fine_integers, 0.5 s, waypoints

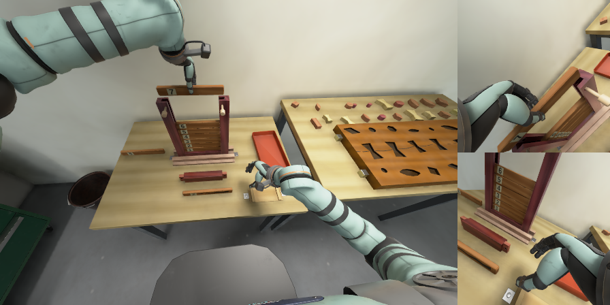R 400 -125 837, 1 39 -92, 100 -3 0, 49, tips 13 8 104, 18 70 106, 3 70 106. L 600 54 1082, -10 1 -99, -99 7 10, 7, tips 13 -30 105, 19 -50 104, 3 -50 102. Base. Camera 147 -9 1345, 60 -8 -80, -11 -99 2
40047,-12486,83720,-20315,-19779,-4135,4933,1295,829,10446,1801,6998,10565,340,7046,10563,59962,5433,108219,20930,-22441,-1179,716,1335,-3005,10524,1882,-5004,10361,299,-4957,10201,0,0,0

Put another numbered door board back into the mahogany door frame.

40061,-12492,83711,-20322,-19786,-4126,4921,1312,825,10443,1803,7039,10567,338,7035,10573,60084,5339,106775,20615,-21986,-1700,0,1358,-4108,10173,1742,-4472,10169,329,-4542,10021,4,1,1
